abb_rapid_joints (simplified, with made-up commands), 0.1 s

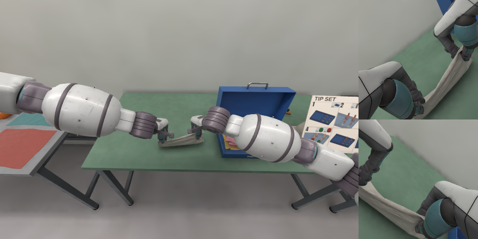R joints 74 45 -68 118 -147 75 -123, 663 -91 76, 0 0 -100, 98 21 0, 0, tips 14 51 152, 27 64 155, 5 67 156. L joints 122 41 -125 123 35 -58 96, 636 83 85, 1 -1 -100, -99 17 -1, 0, tips 19 -47 154, 30 -61 154, 5 -61 155. Torso joints 479. Base. Head 0 44. Camera 199 0 645, 72 0 -69, 0 -100 0
T_ROB_R: MoveAbsJ [74.4,45.1,-68.1,118.5,-147.0,74.8,-123.2], v10, fine, tool0;
T_ROB_R: g_MoveTo 0.0;
T_ROB_R: Set_thumb [14.1,51.0,152.4];
T_ROB_R: Set_index [27.0,63.9,155.1];
T_ROB_R: Set_middle [4.7,66.8,155.7];
T_ROB_L: MoveAbsJ [121.8,41.0,-125.3,123.0,35.2,-57.7,96.2], v10, fine, tool0;
T_ROB_L: g_MoveTo 0.0;
T_ROB_L: Set_thumb [19.0,-47.3,153.7];
T_ROB_L: Set_index [30.0,-60.7,154.3];
T_ROB_L: Set_middle [5.4,-61.2,154.7];
Set_torso [478.7];
Set_base [0.0,0.0,0.0];
Set_head [0.0,44.0];

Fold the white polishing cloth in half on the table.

T_ROB_R: MoveAbsJ [73.1,45.8,-68.6,119.8,-148.3,74.6,-122.4], v100, fine, tool0;
T_ROB_R: Set_thumb [24.2,74.6,143.7];
T_ROB_R: Set_index [28.5,45.8,148.0];
T_ROB_R: Set_middle [6.2,55.6,150.5];
T_ROB_L: MoveAbsJ [120.4,41.0,-125.4,124.3,33.3,-59.5,97.7], v100, fine, tool0;
T_ROB_L: Set_thumb [24.4,-73.7,143.1];
T_ROB_L: Set_index [28.9,-44.4,147.3];
T_ROB_L: Set_middle [6.5,-53.1,150.6];
Set_torso [479.6];
Set_base [-0.2,0.0,0.0];
